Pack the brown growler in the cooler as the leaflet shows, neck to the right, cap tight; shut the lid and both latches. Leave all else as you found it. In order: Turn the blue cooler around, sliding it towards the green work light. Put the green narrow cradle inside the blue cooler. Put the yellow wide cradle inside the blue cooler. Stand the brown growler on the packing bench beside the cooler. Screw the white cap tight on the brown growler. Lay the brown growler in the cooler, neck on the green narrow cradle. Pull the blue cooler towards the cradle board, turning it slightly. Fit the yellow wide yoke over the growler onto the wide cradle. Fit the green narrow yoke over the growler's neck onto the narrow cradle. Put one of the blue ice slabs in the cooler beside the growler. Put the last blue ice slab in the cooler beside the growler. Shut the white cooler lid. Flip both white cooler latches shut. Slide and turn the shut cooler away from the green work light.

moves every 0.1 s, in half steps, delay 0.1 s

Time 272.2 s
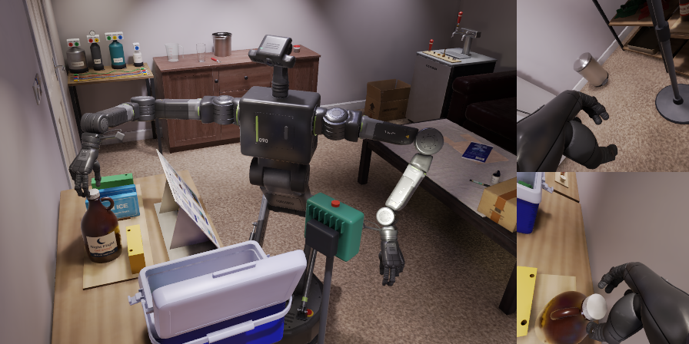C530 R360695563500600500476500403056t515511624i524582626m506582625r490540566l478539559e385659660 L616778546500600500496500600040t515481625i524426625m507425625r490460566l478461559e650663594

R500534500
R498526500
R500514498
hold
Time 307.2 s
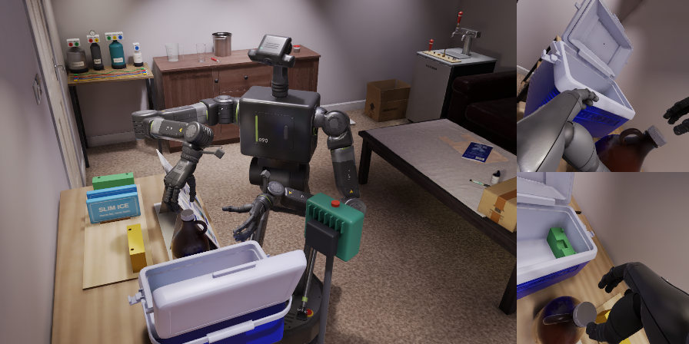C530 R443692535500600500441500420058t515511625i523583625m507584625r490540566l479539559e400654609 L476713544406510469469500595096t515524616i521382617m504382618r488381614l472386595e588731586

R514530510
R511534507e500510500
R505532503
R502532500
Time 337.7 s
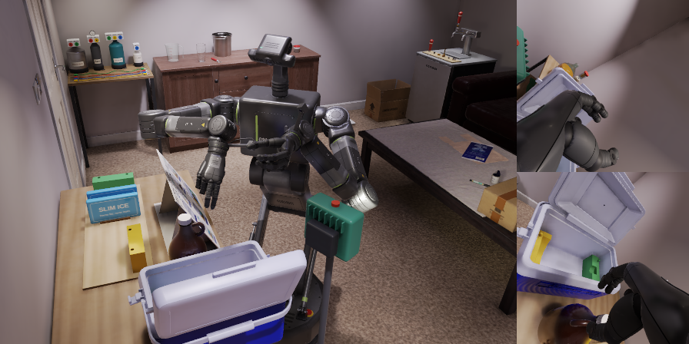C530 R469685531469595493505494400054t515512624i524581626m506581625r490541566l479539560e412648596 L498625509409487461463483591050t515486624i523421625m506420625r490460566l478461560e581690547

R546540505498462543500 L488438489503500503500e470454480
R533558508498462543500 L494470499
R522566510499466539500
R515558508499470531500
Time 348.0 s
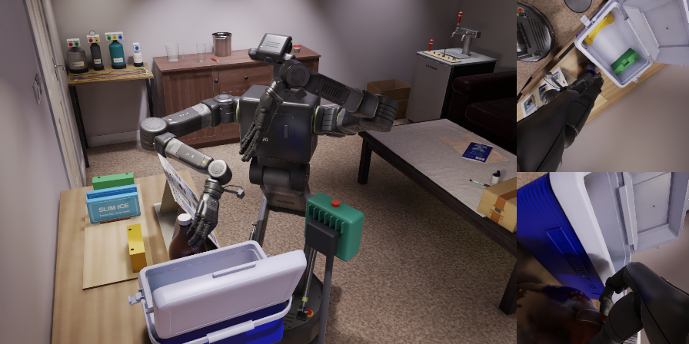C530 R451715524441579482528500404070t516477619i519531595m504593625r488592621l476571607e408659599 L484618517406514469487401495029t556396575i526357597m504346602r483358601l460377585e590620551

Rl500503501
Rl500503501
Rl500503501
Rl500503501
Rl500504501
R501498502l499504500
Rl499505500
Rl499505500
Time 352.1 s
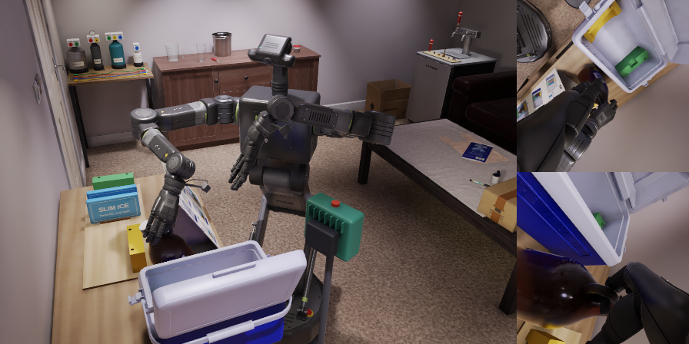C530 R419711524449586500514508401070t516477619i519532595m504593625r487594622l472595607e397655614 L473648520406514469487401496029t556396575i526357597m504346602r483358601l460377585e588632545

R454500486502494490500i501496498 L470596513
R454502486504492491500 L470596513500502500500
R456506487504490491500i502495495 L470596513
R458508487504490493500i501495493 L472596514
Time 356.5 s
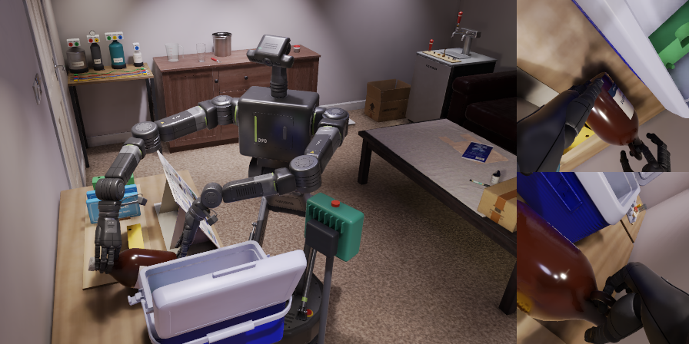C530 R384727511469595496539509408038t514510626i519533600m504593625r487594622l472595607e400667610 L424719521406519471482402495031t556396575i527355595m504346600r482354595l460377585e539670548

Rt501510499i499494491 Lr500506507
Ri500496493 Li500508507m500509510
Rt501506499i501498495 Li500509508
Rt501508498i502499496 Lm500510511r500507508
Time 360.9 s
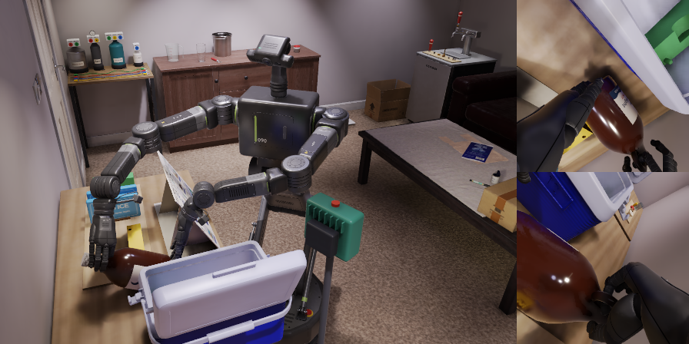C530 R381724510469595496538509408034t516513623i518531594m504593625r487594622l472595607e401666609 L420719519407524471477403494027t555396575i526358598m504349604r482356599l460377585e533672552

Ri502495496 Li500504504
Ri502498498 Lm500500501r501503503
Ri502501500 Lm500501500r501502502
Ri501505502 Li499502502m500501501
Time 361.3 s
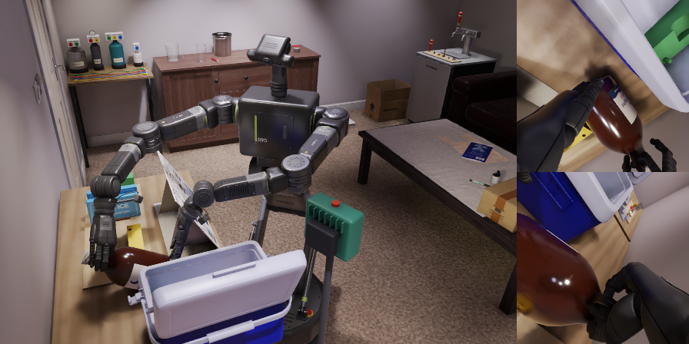C530 R381724510469595496538508408033t516513623i520528594m504593625r487594622l472595607e401666609 L420719519407524471477403494027t555396575i527360600m504347603r482357599l460377585e532672552

Ri500506501 Li499501501r501501501
Ri499506501 Li499500501m500500501
Ri499505502 Li498500500
Ri499502502 Li498499499m500501501
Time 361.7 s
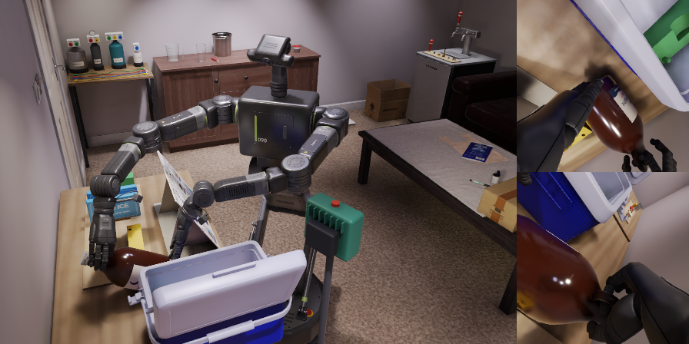C530 R381723510469595496538508408036t516513623i519535596m504593625r487594622l472595607e401666609 L420718519407523471478403494028t555396575i527360600m504346602r482357599l460377585e532672552

Ri498498501 Li498498498m500504504r501500500
Ri499494498 Li499498498m500505505
Ri500494498 Li501498498m500500499r500498498
Ri501494497 Lm501499498
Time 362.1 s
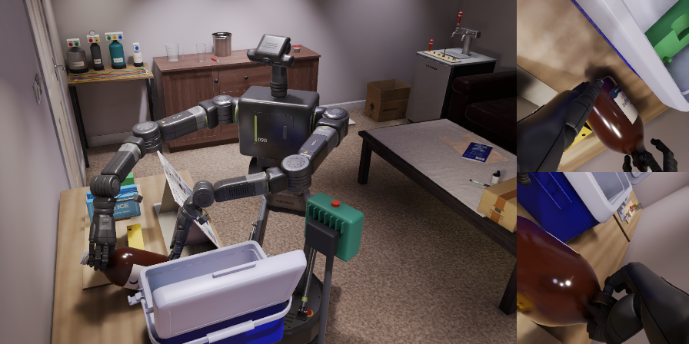C530 R381724510469595496538508408034t516513623i518530595m504593625r487594622l472595607e401666609 L420719520407523471478403494028t555396575i526357598m504348605r483357599l460377585e532672552

Ri502496498 Lm501499497
Ri502500498 Lm501499497
R512500503501500502500t501501500i502504500 L508498502499500506500m501500497
R510498502t501502501i501506502 L514502503498500510500
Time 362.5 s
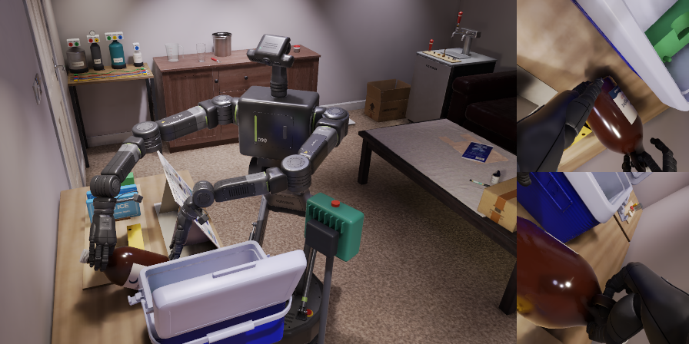C530 R381724510469595496538509408034t516512623i520529594m504593625r487594622l472595607e401666608 L419718520407522471479402494030t555396575i526357597m504346602r483355598l460377585e533672552

R508496500503502505500t501503501i500506501 L521508505496502516500m501502499
R504496499503502505500t500501500i499506502 L525510506495502519500m500499499
R504496501503502505500t500499499i499503500 L526510504495502519500
Ri498499499 L517504504m500499501
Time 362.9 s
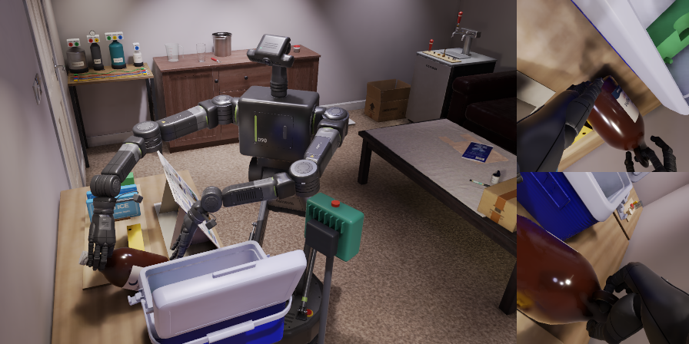C530 R380723509467594497537510407036t516514623i520536597m504593625r487594622l472595607e402665607 L423720520405510472491400497029t555396575i526357597m505347601r483355598l460377585e541676549

Ri498494498
Lm500500501
Ri500494498
Ri501494496
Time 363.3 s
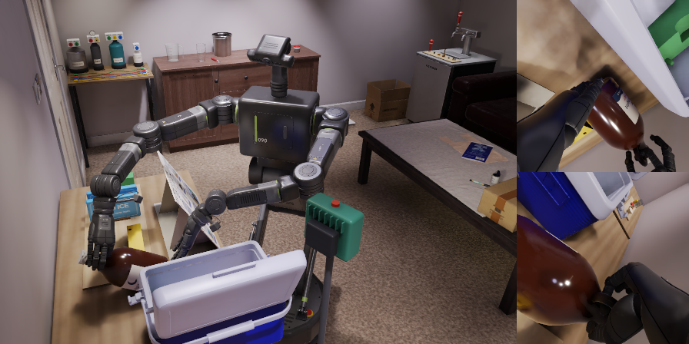C530 R380723509466594497536511407034t516512623i518531597m504593625r487594622l472595607e402665607 L424720521404508472492400497029t555396575i526357597m505346602r483355598l460377585e542677548

R504496501500500500500i501495495
Ri502497494
Ri502501497
Ri501504500
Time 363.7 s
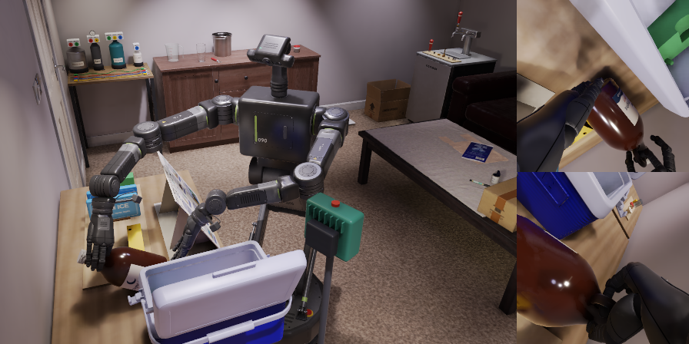C530 R379723509466594497536510407033t516512623i520529594m504593625r487594622l472595607e402665607 L424720520404508472492400497029t555396575i526357597m505346602r483355598l460377585e542677548

Ri500506501
Ri499506501
hold
R511500505i498499500
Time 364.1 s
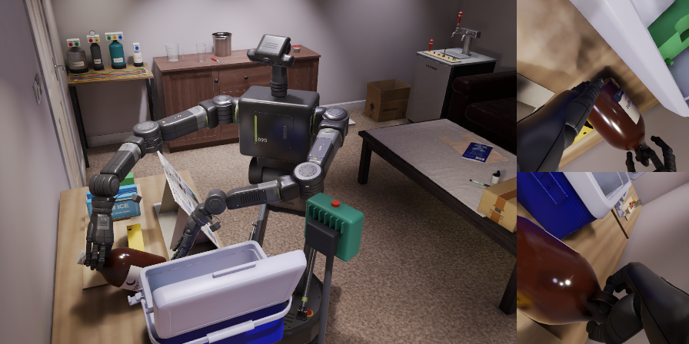C530 R379722509466594497536510407037t516512623i520536596m504593625r487594622l472595607e402665607 L424720520404508472492400497029t555396575i526357597m505346602r483355598l460377585e542677548

Ri498495498
Ri499494498
Ri500494498
Ri501494498
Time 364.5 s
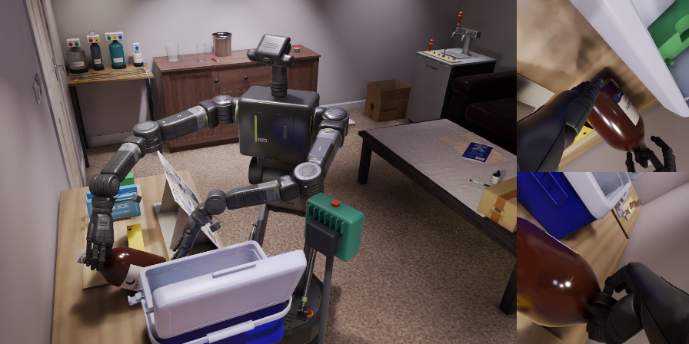C530 R379722509466594497536510407033t516512623i518529595m504593625r487594622l472595607e402665607 L424720520404508472492400497029t555396575i526357597m505346602r483355598l460377585e542677548

Ri502496498
Ri502499498
Rt500489501i502504500
Rt503490503i501506502
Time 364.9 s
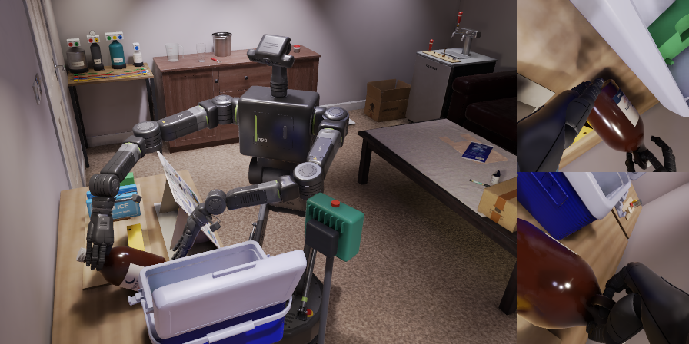C530 R379722509466594497536510407035t516510623i520528594m504593625r487594622l472595607e402665607 L424720521404508472492400497029t555396575i526357597m505346602r483355598l460377585e542677548

Rt503491502i499506501
Rt500488500i499506501
Rt497488498
Ri499501500
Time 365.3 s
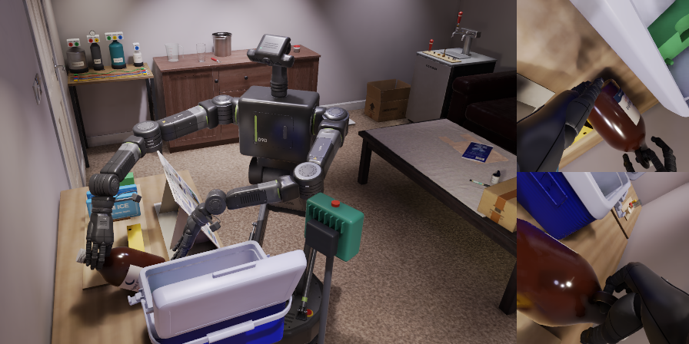C530 R379722509467594497536510407057t516492624i520535595m504593625r487594622l472595607e402665607 L424720520404508472492400497029t555396575i526357597m505346602r483355598l460377585e542677548

Rt499496499i498496500
Ri498494499
Ri500494498
Ri501495498
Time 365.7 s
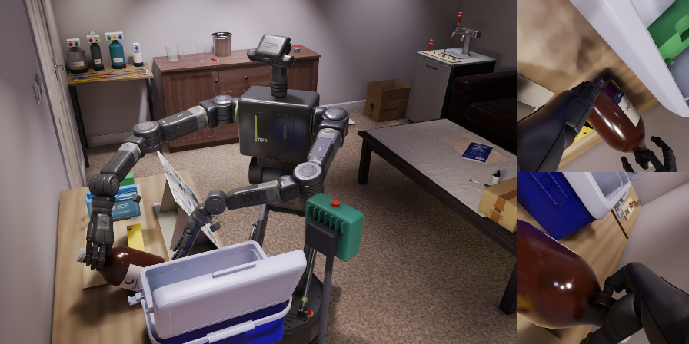C530 R379722509467594497536510407056t516490623i518530595m504593625r487594622l472595607e402665607 L424720520404508472492400497029t555396575i526357597m505346602r483355598l460377585e542677548

Ri502497499
Ri502501500
Ri502506502
hold
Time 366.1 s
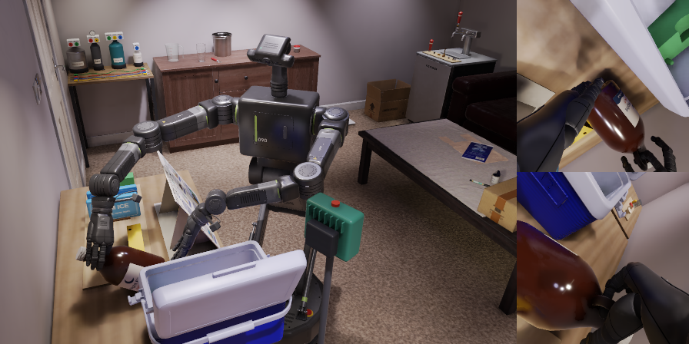C530 R379722509466594497536510407056t516490623i520529594m504593625r487594622l472595607e402665607 L424720521404508472492400497029t555396575i526357597m505346602r483355598l460377585e542677548

Ri500506501
Ri499505501
hold
Ri499501502
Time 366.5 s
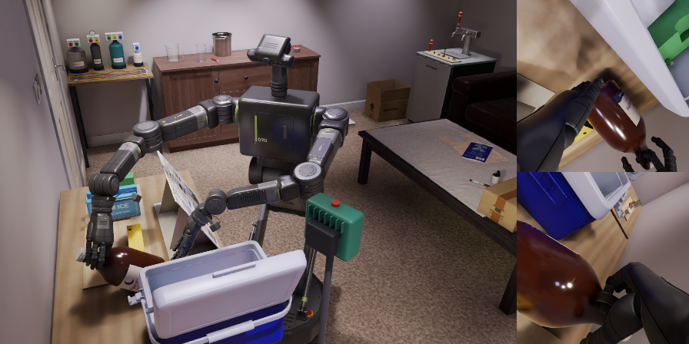C530 R379722509467594497536510407059t516490623i519535595m504593625r487594622l472595607e402665607 L424720520404508472492400497029t555396575i526357597m505346602r483355598l460377585e542677548

Ri498497500
R509506504502502500500i499494498 L501498502
R505508503500506502500i500494498 L500500502500500502500
R500510502496510501500i501495499 L496502501499500504500
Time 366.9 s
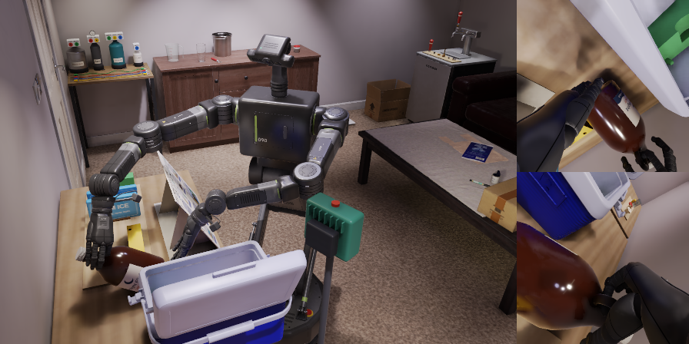C530 R379722509466594497535509407056t516490623i518529594m504593625r487594622l472595607e402665607 L423721520404508472492400498029t555396575i526357597m505346602r483355598l460377585e542677548

R496512501494514500500i502498501 L490504498498498508500
R494514500494516500500i502503502 L488506497498498508500
R496514499496516501500i502506502 L488508499498498508500
R498514500496512499500 L490504498497498505500
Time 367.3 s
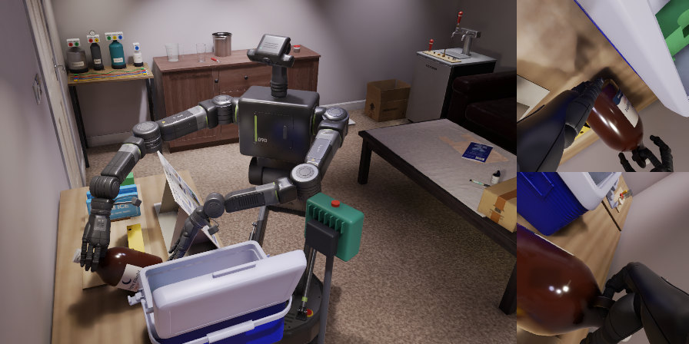C530 R375724508466594496523504403057t516490623i520530595m504593625r487594622l472595607e401666608 L420722520404502471498400499029t555396575i526357597m505346602r483355598l460377585e540680550

R504512499498508500500i500506501 L494504499499498506500
R508512502500506502500i500505501 L494498499
Ri499504501 L492492498
R516506504i499500502 L488486497
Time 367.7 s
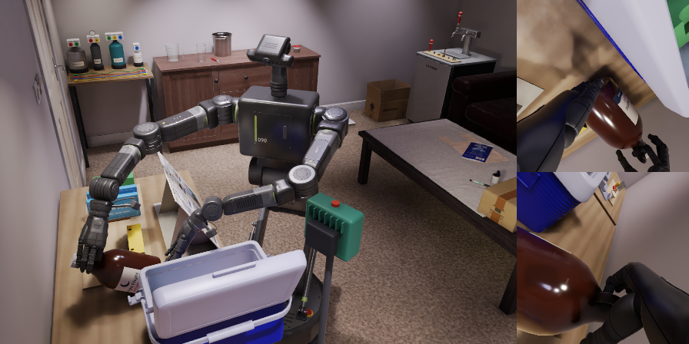C530 R374725508466594496520503402059t516490623i520535595m504593625r487594622l472595607e401667608 L418722519405501470500400499029t555396575i526357597m505346602r483355598l460377585e537681552

Ri498496499 L486486497
R517504504i498495499 L486486499
R519504505i499494498 L488486497
R521500505i501495499 L488484497
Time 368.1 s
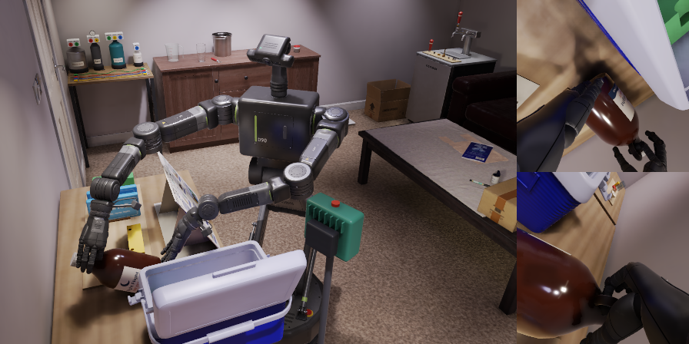C530 R375724508466594496520503402056t516490623i517530595m504593625r487594622l472595607e401666608 L415721518405501470499400499031t555396575i526355595m505345600r482354596l460377585e534679553

R522500503 L486482497m500501501
R522502503i502501500 L484480498r500503504
R524502502i502505501 L486480499i501503504m500504505
R528502503i502506502 L488478499i501505506m500504505
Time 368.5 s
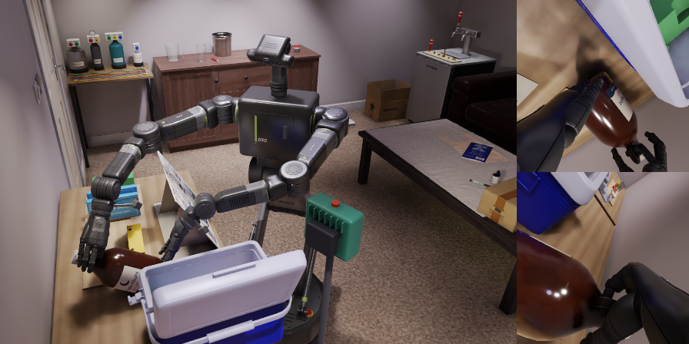C530 R375724508466594496520503402056t516490623i519529595m504593625r487594622l472595607e401666609 L414720517405504470496400498034t555396575i527352591m505342596r483350591l460377585e531678554

R531502501i502506501 L489476501i501507508r499505507
R534504504i501505500 L493474504m499506507r499506508
R540504506i500501499 L499474506r499508509
R546506507502498500500i498496496 L505472505m499507509r499509511
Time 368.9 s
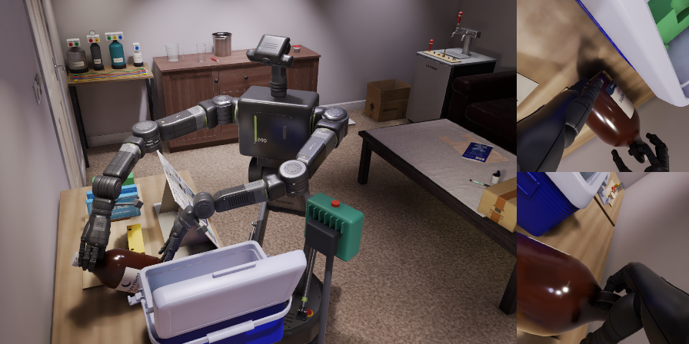C530 R377723508466594496519503402060t516490623i521537598m504593625r487594622l472595607e400665609 L414720517405505470495400498035t555396575i527351589m504342595r482350591l460377585e532678554

R551506511i498494498 L509470506i501509511m499510512r499509511
R555506512i498494499 L513470507i501510512m500511513
R559504513i498494498 L516470508i501511514m500512514r499510512
R561504511i499494496 L518470511i501512514m500513515r499511513
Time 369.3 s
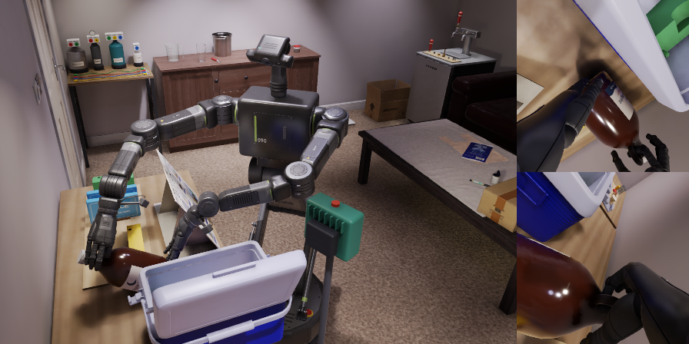C530 R382723509466594496520503402057t516490623i518531597m504593625r487594622l472595607e399664611 L419720518405506470494400498035t555396575i527351589m504342595r482349590l460377585e537677551

R561504513i500495494e497492503 L518468511i501513515m500514515r499512514
R559502513i502498495 L516468510m500513514r500513514
R555502512i502502499 L512466509i501514515m500513514r500514515
R549502510i502505501 L506466508i501515516r500515515
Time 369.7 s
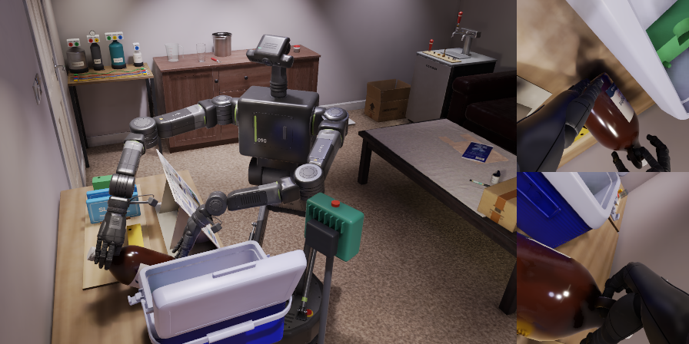C530 R389723510466594496520503402057t516490623i519530596m504593625r487594622l472595607e397663613 L426721520405507470494400498033t555396575i527353592m505344598r482351592l460377585e545678548

R541502508i502506501 L499464506i501515516m499513514r500517517
R535504507i502505501 Li501516516m499514514r499517517
Ri501500497 L483464502i500517517m499515515r499517516
Ri499494492 Li500518517r499515515
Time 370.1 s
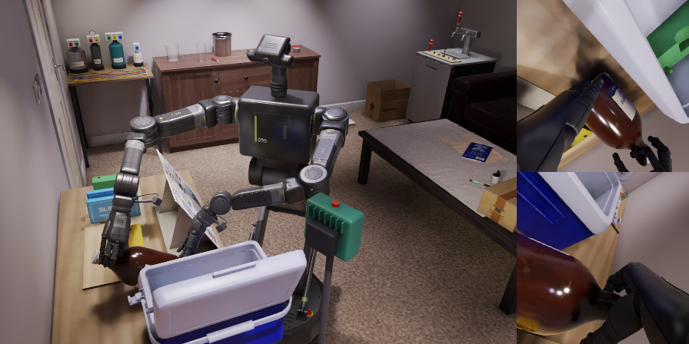C530 R390722511466594496519503402061t516490623i521539601m504593625r487594622l472595607e397663613 L428721520405507470493400498031t555396575i527354594m504345600r482354596l460377585e547678547

Ri499493493 Li500518517m499515515r500516515
Ri498493494 Li501519517r500516515
Ri498494495 Li501519517
Ri497494495 Li501519517
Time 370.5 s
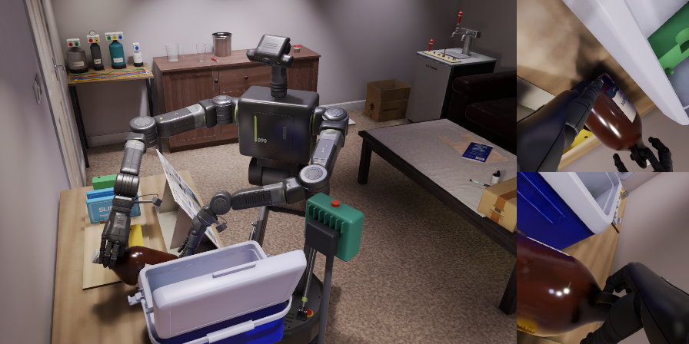C530 R390723511466594496519503402058t516490623i519534597m504593625r487594622l472595607e397663613 L428721520405508470492400498030t555396575i527356595m504347602r482355597l460377585e547678547

Ri498494494 Lm500514513r500516515
Ri499494493
R530500505i501495492 Li500518517
Ri502497494
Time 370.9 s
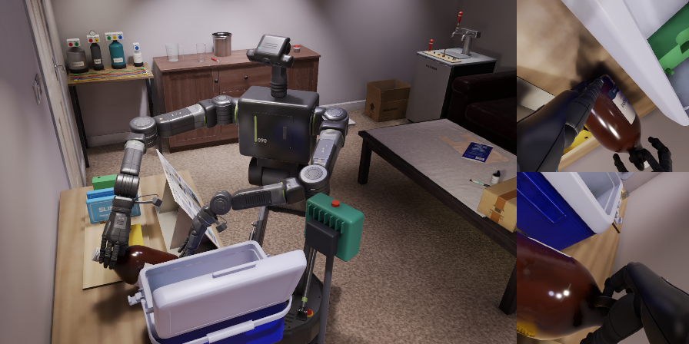C530 R391723511466594496520503402056t516490623i518529594m504593625r487594622l472595607e397663614 L429722520405509470492400498029t555396575i527356597m505347602r482354597l460377585e547678547

Ri502500497
Ri502503499 Lr500517515
Ri502505501 Li500519516
Ri502504500 Lr500517515
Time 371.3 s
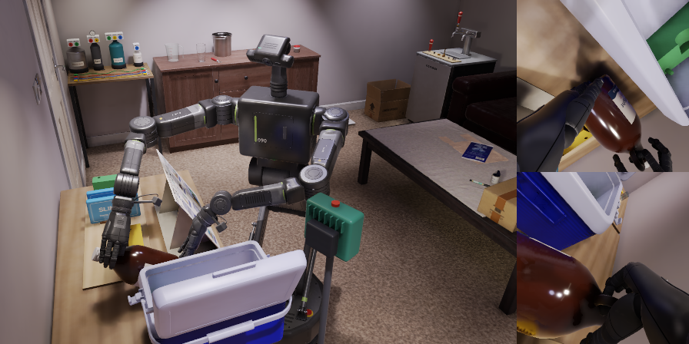C530 R390723511466594496520503402058t516490623i520534597m504593625r487594622l472595607e397663614 L429722520405509470492400498029t555396575i527356597m505347603r483355597l460377585e547678547

Ri501501498 Lm499513512
Ri499495494 Li500518515
R532502504i498494494 L473458500m499512511
R532500504i498494496 L471456499
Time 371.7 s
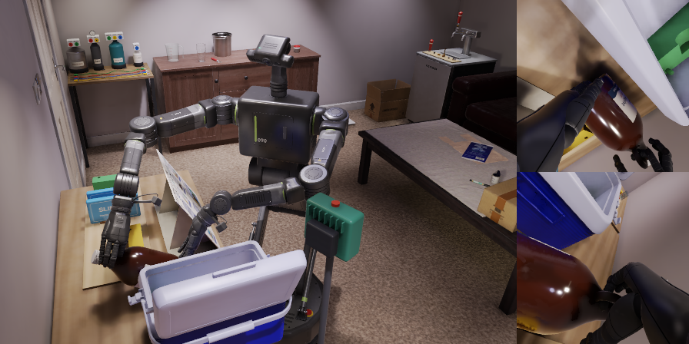C530 R390723511466594496519503402059t516490623i520535598m504593625r487594622l472595607e397663614 L428722520405509470491400497029t555396575i527356596m504347603r482356598l460377585e547678547

R533496502i497494496 L469452499r499515514
R533494502i498494495 L467452498m499512511
R534494502i499494493 L467450498
R534492504i501494491 L469450500i500519517r500517516
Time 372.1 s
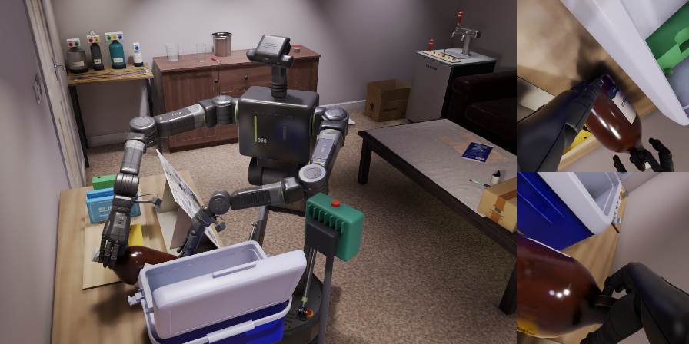C530 R391722510466594496519503402056t516490623i518530596m504593625r487594622l472595607e397662613 L427721520405509470491400497030t555396575i527355595m504346601r482354596l460377585e546677547

R534490504 L473444501i500520518
R532486504i502498495 L473440501
R532484504i502501498 L473436501m499513513
R532482504i502504500 L473434500i500521519r500518517e483484502
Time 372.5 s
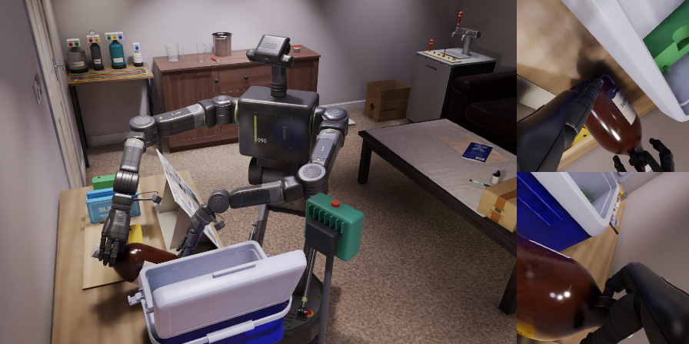C530 R391719510467594496520503402056t516490623i519530595m504593625r487594622l472595607e397661614 L427719520405509470491400497031t555396575i527355595m504346601r482353595l460377585e546676547

R532480504i502504500 L473432500i500522519r500519517
R532480504i501502498 L473432500m499514514
R532480504i500497494 L473434501i500523520r500519518
R533486506i498493491 L473438501i500524520m499514514r500520517
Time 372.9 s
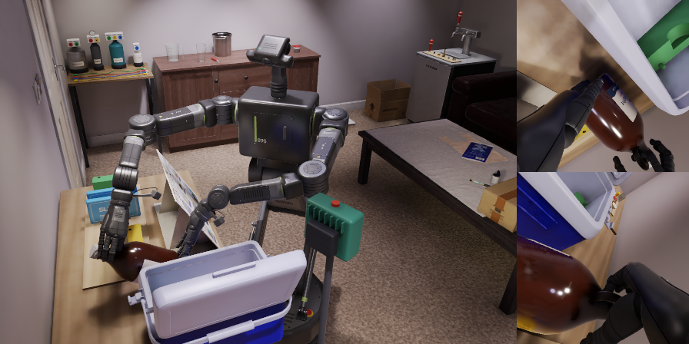C530 R391715510466594496519503402060t516490623i521538600m504593625r487594622l472595607e397660614 L427715520405510470491400497031t555396575i527355594m504346601r482354597l460377585e546673546

R533494506i498493492 L473444501i500524521
Ri498494493 Li499525521m499514513
Ri498494494
Ri498494494
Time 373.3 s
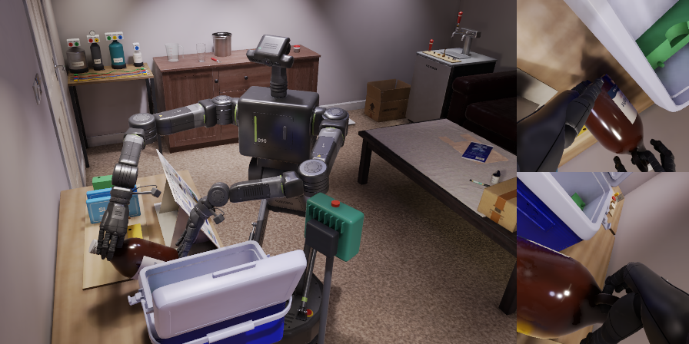C530 R390714510466594496519503402058t516490623i519533596m504593625r487594622l472595607e397659614 L427714520405510470490400497030t555396575i527356596m504347602r482355597l460377585e546672546

Ri500494495 Lr500519517
Ri502495495 Li500525519
Ri502498497
Ri502502499 Lr500520517
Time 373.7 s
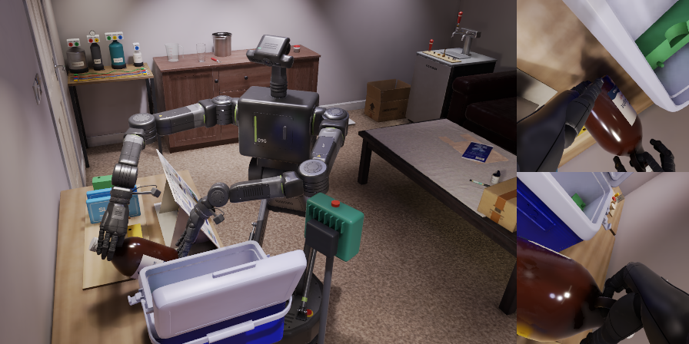C530 R391714510467594496520503402055t516490623i519528594m504593625r487594622l472595607e397659614 L427714520405510470490400497029t555396575i527357597m504347603r482355597l460377585e546672546

Ri502505501
Ri502506501 Li499524519
Ri501504500 Lm499512511
Ri500498495 Li499525520
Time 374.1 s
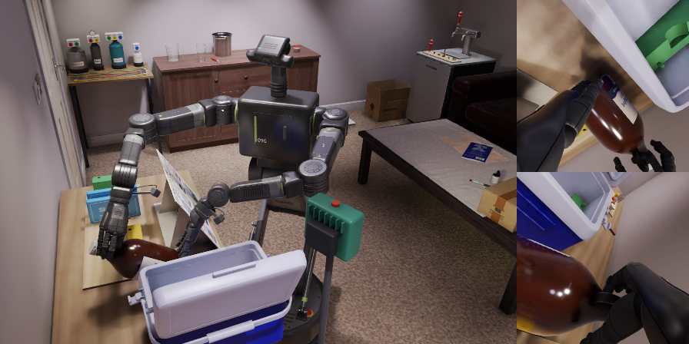C530 R390714510467594496519503402061t516490623i521538600m504593625r487594622l472595607e397659614 L427714520405510470490401497029t555396575i527356596m504347603r482356598l460377585e546672546

Ri499493492 Li500525520
Ri498493492
Ri498493493 Lm499511511
Ri497494493
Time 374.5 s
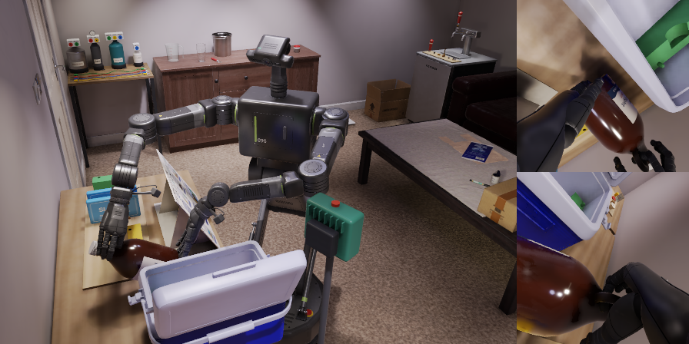C530 R390714510466594496519503402058t516490623i519534597m504593625r487594622l472595607e397659614 L427714520405510470490401497029t555396575i527356596m504347603r482355597l460377585e546672546

Ri498494494 L471448499495502519500r500519516
R536502503500496500500i500494494 L472444497496500516500
R536502503500496498500i501494494 L472440497497500514500i500524520m499511510
R536502503i502497496 L471436499497500512500
